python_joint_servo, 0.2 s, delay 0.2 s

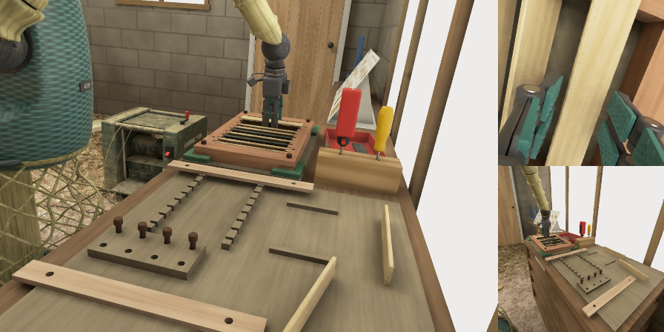R joints 137 -14 28 94 0 -34 41, 723 186 64, 4 21 -98, 21 95 22, 47. Torso joints 523. Base. Camera 693 -976 344, -3 93 -36, 100 6 7
arm.servo_j([2.393, -0.240, 0.485, 1.638, 0.001, -0.596, 0.718])
arm.gripper.move(0.047)
torso.move(0.523)
base.move(0.000, 0.000, 0.000)

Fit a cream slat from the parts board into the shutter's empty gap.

arm.servo_j([2.413, -0.228, 0.493, 1.644, 0.004, -0.605, 0.716])
arm.gripper.move(0.046)
